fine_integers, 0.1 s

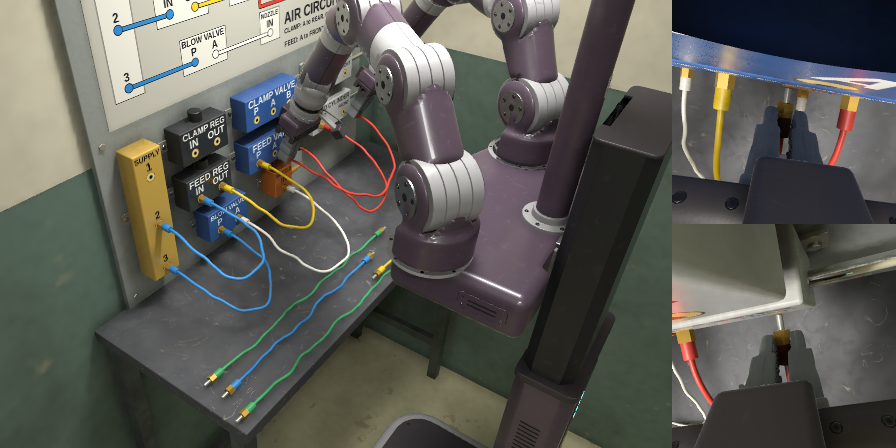R 544 -336 1024, 41 19 -89, 1 -98 -20, 13. L 539 -52 1027, 38 1 -93, 1 -100 0, 13. Base. Camera -219 857 1693, 45 -67 -59, -81 -58 3
54430,-33556,102396,-28742,473,-6213,1299,53885,-5206,102691,-30794,-190,-6028,1269,0,0,0

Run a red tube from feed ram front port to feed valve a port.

54907,-33538,102384,-28739,477,-6232,0,54361,-5187,102607,-30805,-217,-6064,35,3,-1,1
